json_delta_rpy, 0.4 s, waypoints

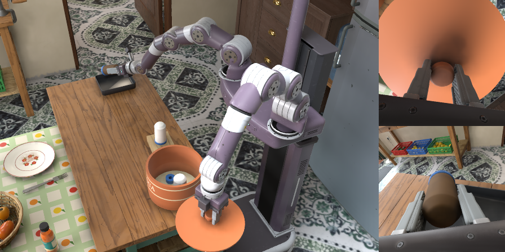R 448 -750 102, 52 -75 -40, -85 -49 -17, 49. L 445 358 217, -1 0 -100, -41 91 0, 35. Base. Camera 846 1042 1290, -32 -68 -66, -91 42 1

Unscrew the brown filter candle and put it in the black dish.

{"right": {"position": {"x": -4.8, "y": 1.5, "z": -9.6}, "rotation": {"roll": -0.1, "pitch": -0.1, "yaw": 0.0}, "grip": 0.42}, "left": {"position": {"x": -0.2, "y": -0.3, "z": 2.5}, "grip": 0.00}}
